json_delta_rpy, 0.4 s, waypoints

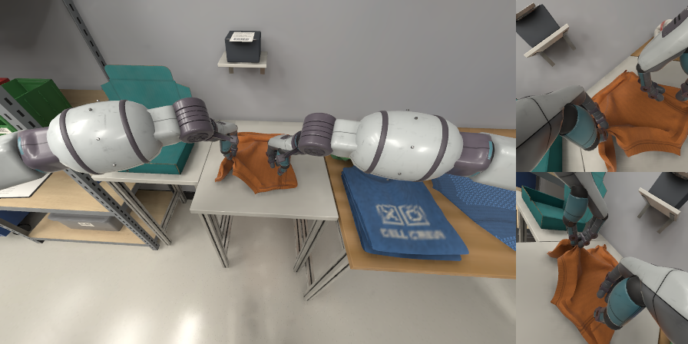R 690 -70 84, 3 2 -100, 90 43 3, 20, tips 21 38 153, 30 78 154, 6 78 154. L 725 102 114, 5 -1 -100, -97 25 -5, 0, tips 22 -52 152, 31 -69 155, 6 -65 152. Base. Head 0 48. Camera 217 0 584, 67 0 -74, 0 -100 0

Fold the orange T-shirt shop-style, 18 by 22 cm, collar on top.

{"right": {"position": {"x": -5.3, "y": 11.2, "z": -27.5}, "rotation": {"roll": -0.2, "pitch": 0.4, "yaw": -2.9}, "grip": 0.27, "thumb": {"thumb_x": -0.1, "thumb_y": -7.7, "thumb_z": 0.0}, "index": {"index_x": 0.0, "index_y": 7.9, "index_z": 0.1}, "middle": {"middle_x": 0.0, "middle_y": 7.6, "middle_z": 0.0}}, "left": {"position": {"x": -0.7, "y": 1.1, "z": -11.9}, "thumb": {"thumb_x": 2.8, "thumb_y": -22.4, "thumb_z": -9.6}, "index": {"index_x": -1.4, "index_y": 18.3, "index_z": -7.7}, "middle": {"middle_x": 0.0, "middle_y": 4.3, "middle_z": -2.3}}, "base": {"forward": 0.0, "left": 0.2, "turn_left": 0.0}}
